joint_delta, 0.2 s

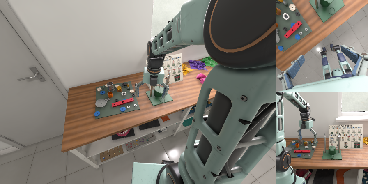R joints -14 9 -2 114 0 56 12, 422 87 280, 0 0 -100, 0 -100 0, 138. Torso joints 399. Base. Camera -1 137 737, 70 4 -71, 6 -100 0

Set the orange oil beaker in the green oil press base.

R499502501498499501502500 B522519539
